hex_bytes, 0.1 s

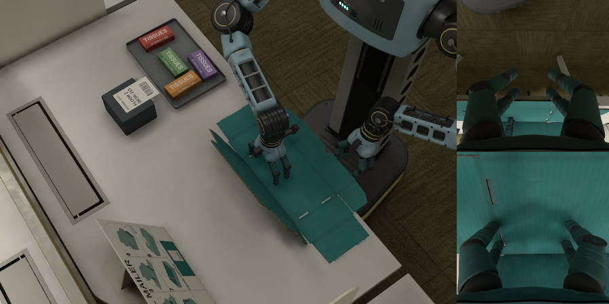R 90 1551 826, 0 100 0, 57 0 -82, 101, tips 18 -59 131, 19 58 131, -19 58 131, -19 -59 131. L 318 1568 827, -30 93 -20, 56 0 -83, 45, tips 18 30 131, 19 -30 131, -19 -31 131, -19 31 131. Base. Camera 2316, -1 87 49, 100 2 0

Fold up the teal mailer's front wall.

8008008008008008001B98008008008008008008008008008008118077937F87A380181B7FA999800800800800800800800800800800800800800800800
